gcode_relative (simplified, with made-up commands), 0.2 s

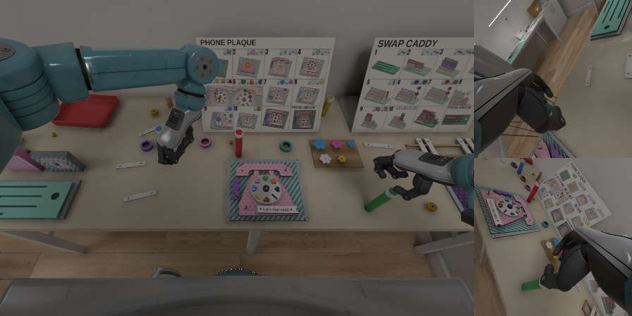R 343 -352 937, 0 0 -100, 87 50 0, 13, tips 18 27 106, 18 66 108, 6 44 74. L 423 140 941, 0 -1 -100, 87 -49 0, 13, tips 17 -27 106, 18 -67 108, 6 -43 74. Base. Head 0 57. Camera 125 -1 1388, 54 0 -84, 0 -100 0

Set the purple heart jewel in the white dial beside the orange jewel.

T1 G91 G1 X0.0 Y0.0 Z0.0 A0.0 B0.0 C0.0 S12.9
T2 G91 G1 X0.0 Y0.0 Z0.0 A0.0 B0.0 C0.0 S13.1
M100 (base) 9.7 52.5 0.1
